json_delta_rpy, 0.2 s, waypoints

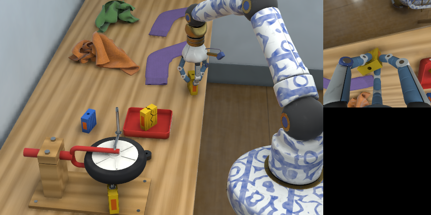R 431 -436 61, -1 0 -100, 56 83 -1, 24, tips 0 -22 146, 12 7 146, -20 12 146. Base. Camera 117 1136 1091, 22 -78 -58, -96 -27 0

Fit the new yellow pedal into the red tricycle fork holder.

{"arm": {"position": {"x": -0.2, "y": 0.3, "z": 14.5}, "grip": 0.06, "thumb": {"thumb_x": 0.0, "thumb_y": 6.5, "thumb_z": -2.5}, "index": {"index_x": -7.0, "index_y": -4.0, "index_z": -3.5}, "middle": {"middle_x": 7.4, "middle_y": -5.5, "middle_z": -3.5}}}
